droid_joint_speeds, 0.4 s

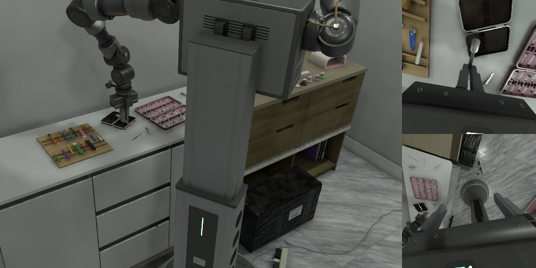R joints 140 -10 -132 102 -31 38 -156, 456 15 1273, 0 0 -100, 0 -100 0, 110. L joints 15 80 -79 103 -28 -22 -16, 197 536 835, 0 0 -100, 91 -42 0, 7. Torso joints 926. Base. Camera -1187 -377 1828, 78 31 -54, 41 -91 6

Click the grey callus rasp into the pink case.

[0.00, 0.00, 0.00, 0.00, 0.00, 0.00, 0.00, 0.00, 0.52, -0.41, 0.02, -0.02, -0.67, -0.22, 0.48, 1.00, -0.001, 0.000, 0.000, 0.000]
